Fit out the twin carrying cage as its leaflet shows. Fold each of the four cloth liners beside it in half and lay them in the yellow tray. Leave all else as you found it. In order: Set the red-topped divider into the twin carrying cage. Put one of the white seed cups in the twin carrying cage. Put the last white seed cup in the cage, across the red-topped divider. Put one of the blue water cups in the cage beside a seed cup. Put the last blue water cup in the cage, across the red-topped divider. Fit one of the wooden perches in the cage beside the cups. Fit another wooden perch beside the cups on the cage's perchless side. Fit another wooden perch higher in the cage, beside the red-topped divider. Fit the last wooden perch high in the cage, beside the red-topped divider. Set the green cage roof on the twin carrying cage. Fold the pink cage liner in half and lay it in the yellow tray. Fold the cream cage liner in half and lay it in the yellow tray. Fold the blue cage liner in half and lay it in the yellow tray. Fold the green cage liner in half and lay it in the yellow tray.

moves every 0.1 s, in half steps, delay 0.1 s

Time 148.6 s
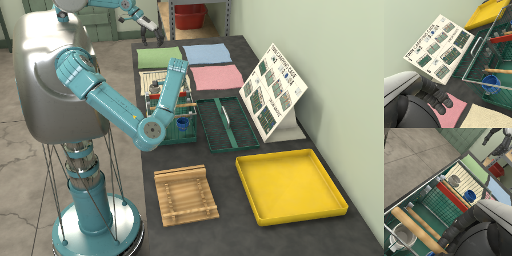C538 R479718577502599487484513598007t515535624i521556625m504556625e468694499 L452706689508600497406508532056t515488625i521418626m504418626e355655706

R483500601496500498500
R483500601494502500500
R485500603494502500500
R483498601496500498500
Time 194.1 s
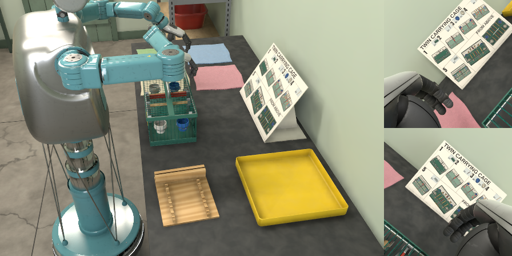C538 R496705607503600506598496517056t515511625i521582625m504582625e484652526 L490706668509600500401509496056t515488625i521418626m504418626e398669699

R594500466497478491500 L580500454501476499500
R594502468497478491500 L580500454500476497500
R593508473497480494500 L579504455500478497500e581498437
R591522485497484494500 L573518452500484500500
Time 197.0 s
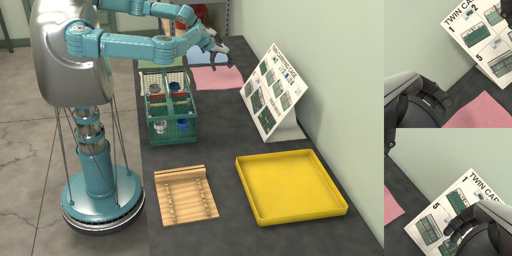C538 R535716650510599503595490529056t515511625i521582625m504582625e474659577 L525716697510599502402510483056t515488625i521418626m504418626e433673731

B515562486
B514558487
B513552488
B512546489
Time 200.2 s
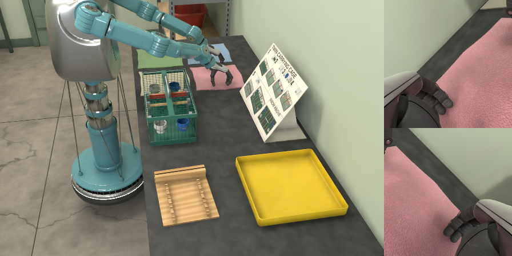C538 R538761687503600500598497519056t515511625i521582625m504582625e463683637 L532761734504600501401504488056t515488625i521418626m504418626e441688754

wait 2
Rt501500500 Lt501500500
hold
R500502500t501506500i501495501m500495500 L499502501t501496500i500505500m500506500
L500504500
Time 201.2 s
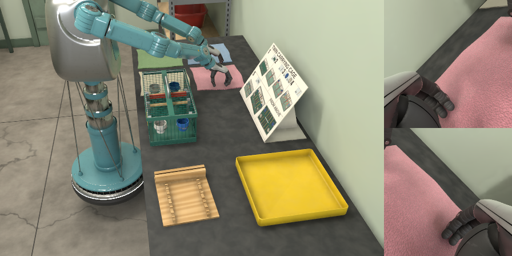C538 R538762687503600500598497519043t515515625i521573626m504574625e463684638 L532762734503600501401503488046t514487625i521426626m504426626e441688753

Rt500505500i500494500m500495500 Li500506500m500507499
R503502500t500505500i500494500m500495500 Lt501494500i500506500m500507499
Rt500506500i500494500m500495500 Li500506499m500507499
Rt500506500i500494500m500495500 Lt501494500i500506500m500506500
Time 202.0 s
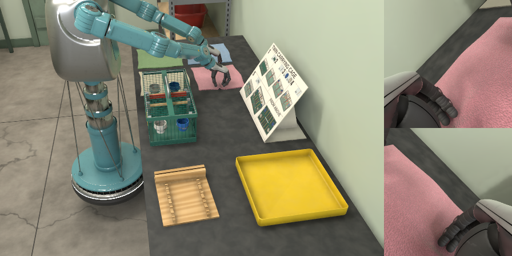C538 R538762687503600500598497519021t515524625i521559626m504562625e463684638 L532762734503600501401503488027t515482625i521439626m504440626e441689753

Rt500507500i500493500m500495500 Lt500493500i500506500m500506500
Rt500506500i500494500m500495500 Lt500491499i500507499m500506499
Rt500506500i500494500m500495500 Lt500491499i500507499m500507499
Rt500507500i500493499m500495500 Lt500491499i500506499m500506499
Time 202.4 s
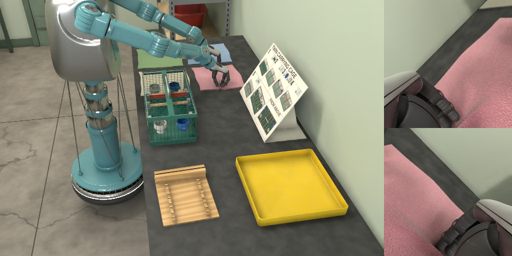C538 R538762687503600500598497519009t515530625i521552626m504556626e463684638 L532762734504600501401504488014t515476625i521447625m504447625e441689753

Rt500507499i500494498m500494499 Lt500493500i500505500m500506500
Rt500508500m500494500 Lt500493500i500504500
Rt500504499m500495500 Lt500493500i500504499
Rm500495500 Lt501491499m501503499
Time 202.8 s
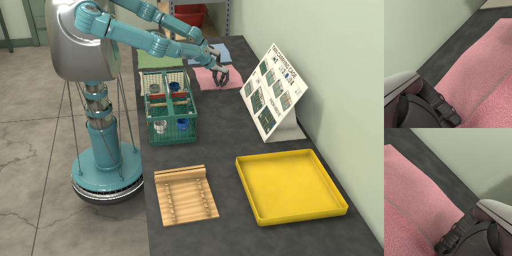C538 R538762687503600500598497519002t515532626i522548625m504550626e463684638 L532762734504600500401504488005t514472625i521452625m503451626e441688753

Rt501519494i498491496m500496497 Lt501490498i499504499m501505498
Rt503532488i497483492m501492495 Lt502476492i498512494m501509495
Rt505542481i496477487m501490493 Lt504465486i497520490m501513493
Rt505541481i497477487 Lt505462483i496522488m502514492
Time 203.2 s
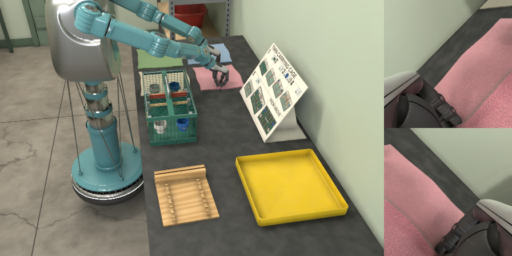C538 R538762687503600500598497519000t515532626i521548625m505548625e463684638 L532762734504600501401504488002t515469625i522453625m504452626e441688753

hold
Li496522488
Lt505462483
Rt504538481i496476487
R500500500t503527488i498485493m499498497
Rt501506496i499505499m499512500
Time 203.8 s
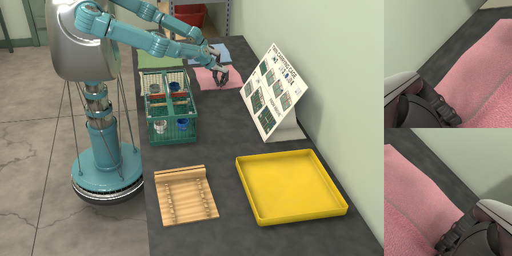C538 R538762687503600500598497519000t515534625i522549625m505548625e463684638 L532762734504600500401504488000t514468625i521453625m503453626e441689753

R503496500500500503500t500490499i500518501m499517501
R503494500t501487500i501521500m500515501
R506492503500500503500t500486501i501519500m500514501
R507494502500500503500t500494500i500507499m500507500 Lt505462482
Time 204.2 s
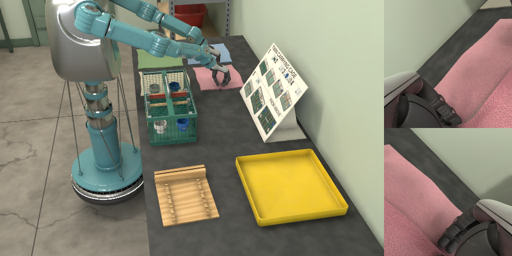C538 R538761687502600500598498519025t515526624i521567626m504565625e463683639 L532762734504600500401504488000t514468625i521453625m503453626e441689753

R510496502500500503500t500499500i500501500
R510500502
R507502502
R504502502
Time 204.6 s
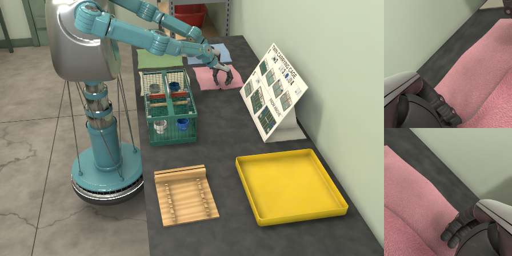C538 R540760687501600500598499519033t515523624i521571625m504570625e463683642 L532762734504600501401504488000t514468625i521453625m503453625e441688753

hold
hold
hold
hold
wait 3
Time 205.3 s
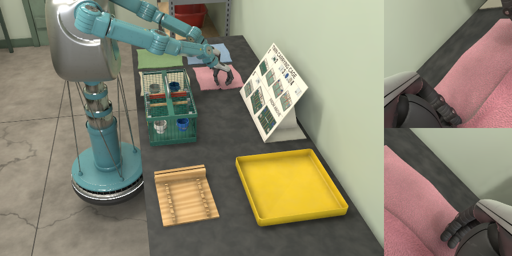C538 R540761687501600500598499519032t515523624i521571625m504570625e462683643 L532762734504600501401504488000t514468625i521453625m503454625e441689753

R500504500
R500506500
R501510501
R501508501
R500506500
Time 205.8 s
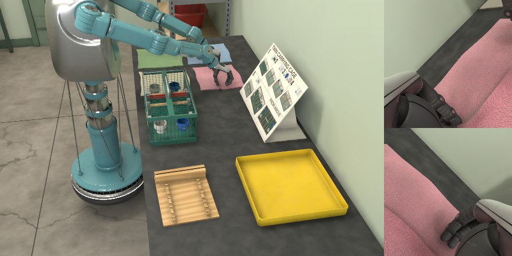C538 R540762687500600500598500519032t515523624i521571625m504570625e461684645 L532762734504600501401504488000t514468625i521453625m503455625e441689753

hold
hold
R500502500499500501500
Ri500499500
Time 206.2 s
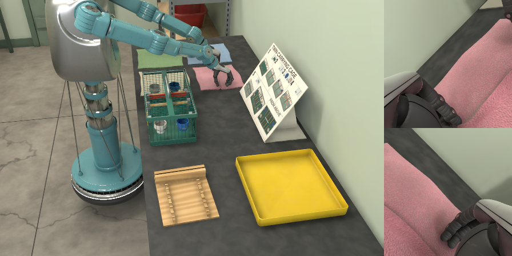C538 R540762687501600500598499519032t515523624i521571625m504570625e461684645 L532762734504600500401504488000t514468625i521453624m503455624e441689753

Rt500504500i500496500m500497500
Rt500505500i500494500m500496500
Ri500494500m500495500
Rt500505500i500494500m500495500
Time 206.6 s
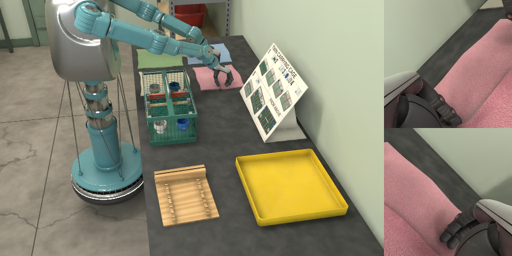C538 R540762687500600500598500519027t515526624i521568626m504568625e461684646 L532762734504600501401504488000t514468625i521453625m503455624e441689753

Rt500505500i500493500m500495500
Rt500505500i500493499m500495500
Rt500505500i500492499m500495500
Rt500506500i500492499m500495500
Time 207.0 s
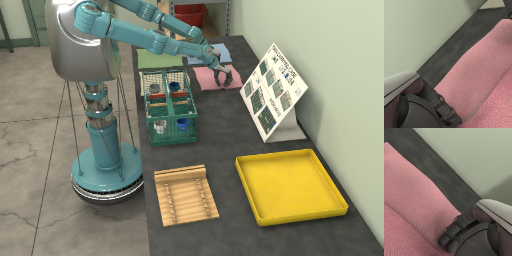C538 R540762687500600500598500519017t515529625i521560626m504562625e461684646 L532762734504600500401504488000t514468625i521453625m503455624e441689753

Rt500506500m500495500
Rt500507500i500494500m500495500 L500504503
Rt500508499i500494500m500494500
Rt500504499i500493500m500494500
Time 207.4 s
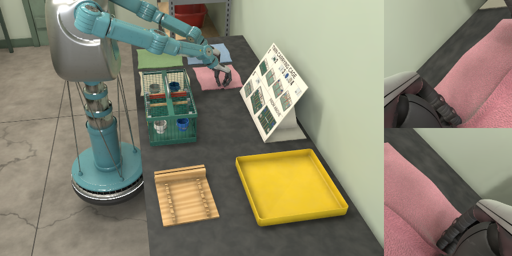C538 R540762687500600500598500519008t515532626i521555626m504556626e461684646 L532762734504600500401504488000t514468625i521453625m503455624e441689753

Ri500492498m500494499
Ri500496499m500493499
R500504500m500493499
Rt500508498i499496499m500499499
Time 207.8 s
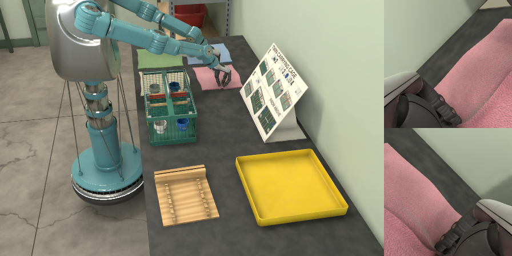C538 R541762687500600500598500519005t515531626i522551626m504552626e461684646 L532762734504600500401504488000t514468625i521453625m503455624e441689753

Rt501522493i498487495m500495496
Rt503534487i497479490m501491494
Rt505540481i496474486m501488493
hold
Rt504539481
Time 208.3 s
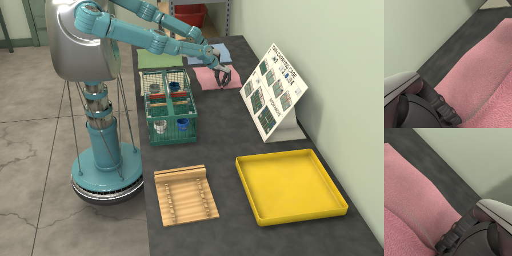C538 R540762687500600500598500519002t516533625i522550626m506551625e461684646 L532762734504600500401504488000t514468625i521453625m503455624e441689753

Ri496475487
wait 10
R501496501 L500496503
R500488500501500499500 L500490503
R500482500 L500484503
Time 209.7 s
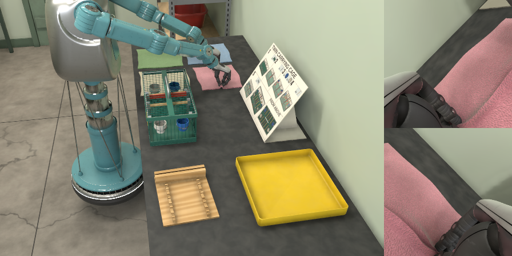C538 R540762687500600500598500519002t516534625i522550626m508551625e462683644 L532761734504600501401504488000t515468625i521453625m503455625e441689754

R501478499500500497500 L500476500
R500470500500500497500e515478469 L500468500e502488528
R499462499500500497500 L500462500e503484533
R499456499502500496500 L501454501500500497500e502484534
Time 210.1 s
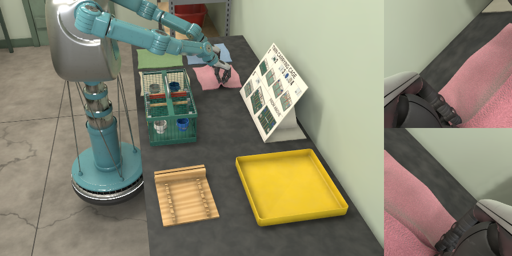C538 R541756687502600500598498519002t516534625i522550626m508551625e465679637 L532756734504600501401504488000t515468625i521453625m503455625e441687760

R497450500502500496500 L500450500
R497446500502500496500 L500446500500500497500
R497448500500500497500 L499448499500500497500
R499448501500500497500 L500448500500500497500
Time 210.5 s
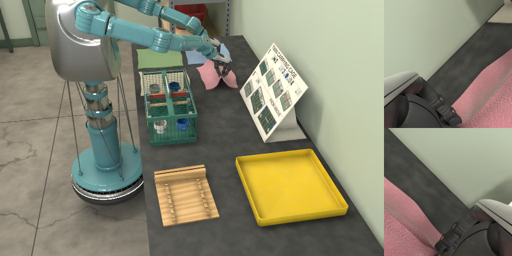C538 R540746687505600501598495519002t516534625i522550626m508551625e468674630 L532745734506600501401506488000t515468625i521453625m503455625e441684766

R496448501502500496500 L500448500500500497500
R497444500502500493500 L499446501500500494500
R496442498500500492500e506468472 L497444500500500492500
R494440500502500490500e505466470 L497440500500500489500
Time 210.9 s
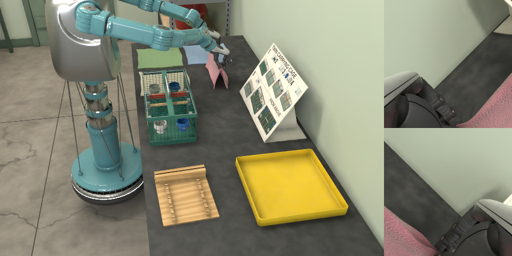C538 R540734687509600502598490518002t516534625i522550626m508551625e469668624 L532734734509600501401510489000t515468625i521453625m503455625e441681771

R492438500503500486500 L496438498502500487500
R490438498503500486500 L493438498502500484500
R492442497503500486500 L494442500502500484500e497482525
R494456500502500487500 L497456500500500489500
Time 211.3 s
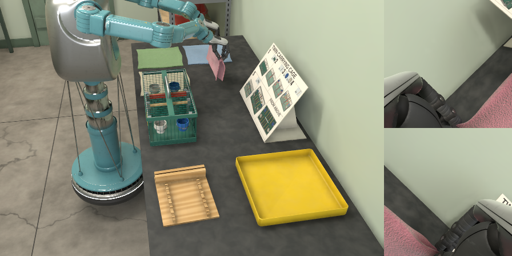C538 R538721687519598504597481518002t516534625i522551626m508551625e469663618 L531721734520598502403520489000t515468625i521453625m503455625e440678777

R497470500 L497472500502500493500
R499488501500498497500 L499488499
R500496500 L500496500
hold
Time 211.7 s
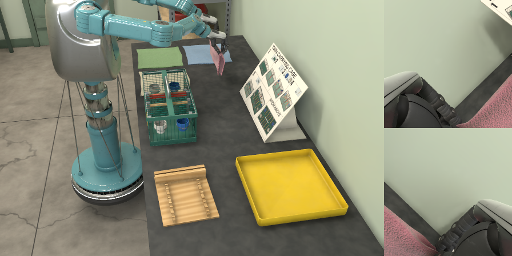C538 R538716687524597504595476518002t516534625i522551626m508551625e469661616 L531716734524597503404524489000t515468625i521453625m503455625e440677778

hold
hold
hold
hold
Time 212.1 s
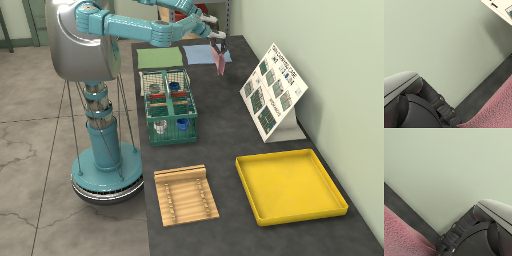C538 R538716687524597504595476518002t516534625i522551626m508551625e469661616 L531716734524597503404524489000t515468625i521453625m503455625e440677778

hold
hold
hold
hold
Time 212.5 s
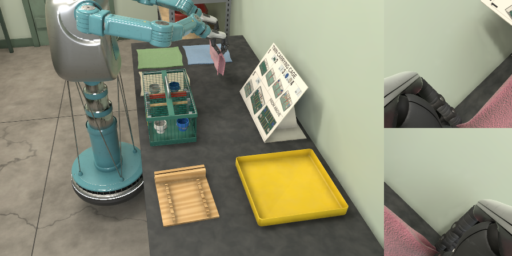C538 R538716687524597504595476518002t516534625i522551626m508551625e469661616 L531716734524597503404524489000t515468625i521453625m503455625e440677778

hold
hold
hold
hold
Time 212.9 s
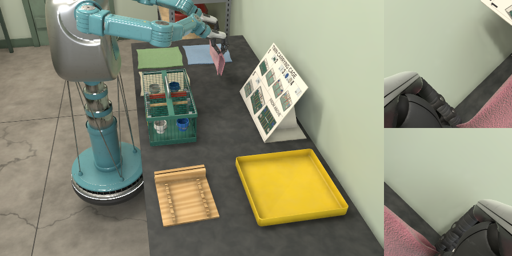C538 R538716687524597504595476518002t516534625i522551626m508551625e469661616 L531716734524597503404524489000t515468625i521453625m503455625e440677778

hold
hold
hold
hold
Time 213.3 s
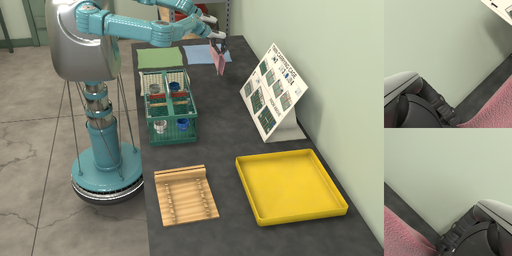C538 R538716687524597504595476519002t516534625i522551626m508551625e469661616 L531716734524597503404524489000t515468625i521452625m503455625e440677778

hold
hold
hold
B500499500
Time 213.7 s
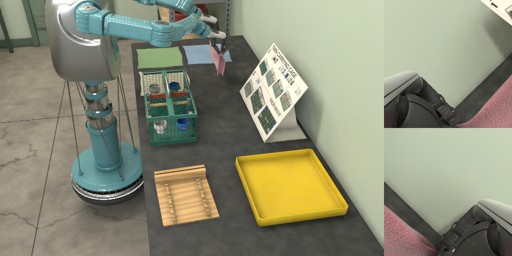C538 R538716687524597504595476519002t516534625i522551626m508551625e469661616 L531716734524597503404524489000t515468625i521452625m503455625e440677778

B500496500
B500491500
B500485500
B500479500
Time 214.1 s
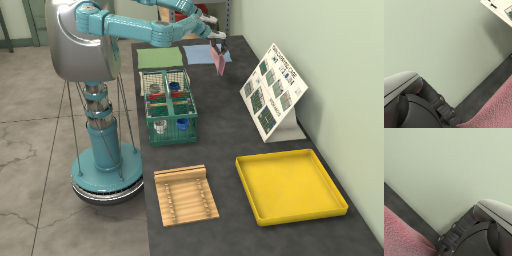C538 R538716685524597504595476519002t516534625i522551626m508551625e470661612 L531716732524597503404524489000t515468625i521452625m503455625e440677775

B500474500
B500469500
B500464500
B501459500
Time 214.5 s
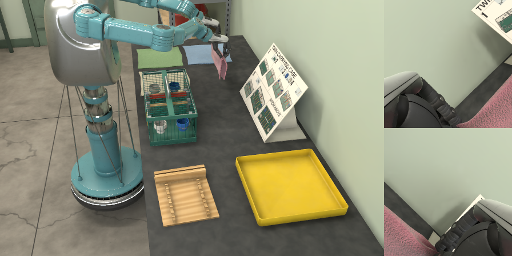C538 R540716673524597504595476519002t516534625i522551626m508551625e472661600 L533716720524597503404524489000t515468625i521452625m503455625e442677762

B501454499
B500450499
B500446500
B500443500
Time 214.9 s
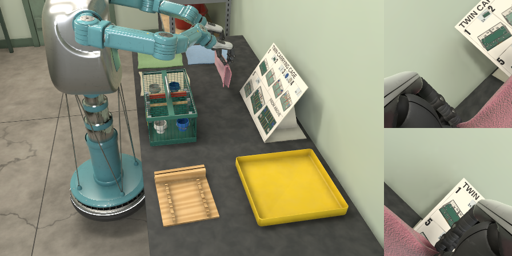C538 R544716652524597504595476518002t516534625i522551626m508551625e476661578 L537716699524597503404524489000t515468625i521452625m503455625e446677741

B501440500
B501436499
B501433499
B500431500
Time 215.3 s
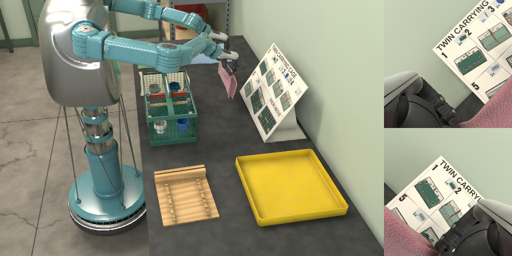C538 R549716625524597504595476518002t516534625i522551626m508551625e480661551 L541716673524597503404524489000t515468625i521452625m503455625e451677713

B500430500
B500428500
B501427499
B501426499
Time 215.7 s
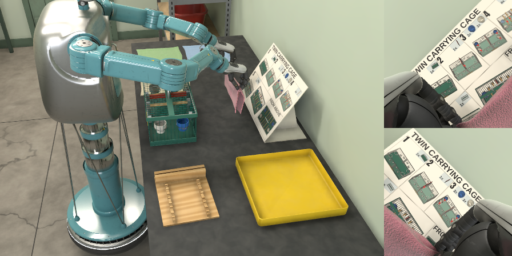C538 R554716595524597504595476518002t516534625i522551626m508551625e485661520 L546716642524597503404524489000t515468625i521452625m503455625e456677682

B501426500
B500426500
B500427500
B500427499
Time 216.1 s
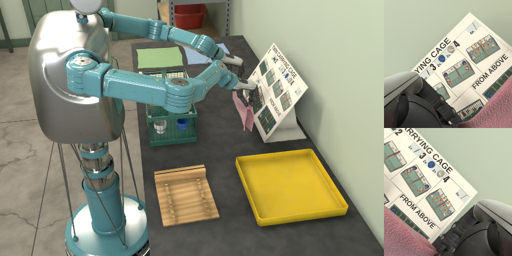C538 R559716562524597504595476518002t516534625i522551626m508551625e491661488 L552716610524597503404524489000t515468625i521452625m503455625e462677650

B501429499
B501431499
B501433500
B500435500
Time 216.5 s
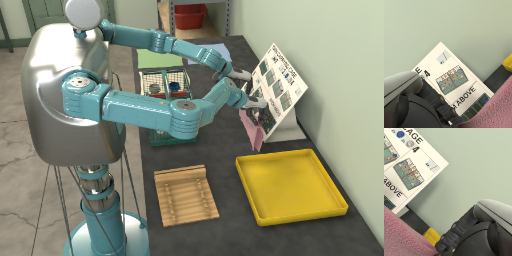C538 R564716532524597504595476518002t516534625i522551626m508551625e496661458 L557716579524597503403524490000t515468625i521452625m503455625e467677620

B500438500
B500442500
B501446500
B501450499
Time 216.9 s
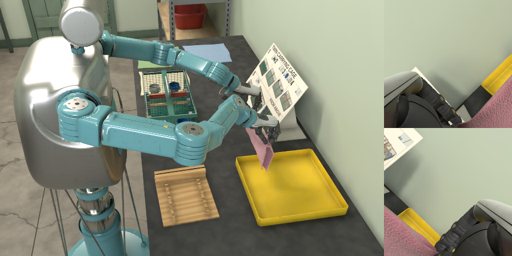C538 R568716505524597504595476518002t516534625i522551626m508551625e500661432 L561716553524597503403524490000t515468625i521452625m503455625e471677595

B500453499
B500458500
B500463500
B500468500
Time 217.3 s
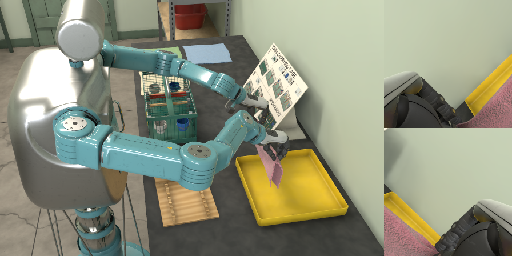C538 R572716486524597504595476518002t516534625i522551626m508551625e503661414 L565716533524597503403524490000t515468625i521452625m503455625e475677576

B500473500
B500478500
B500483500
B500489500
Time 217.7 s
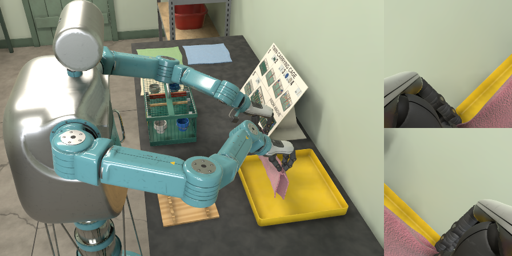C538 R573716475524597504595476518002t516534625i522551626m508551625e504661405 L566716523524597503403524490000t515468625i521452625m503455625e476677568

B500494500
hold
hold
hold
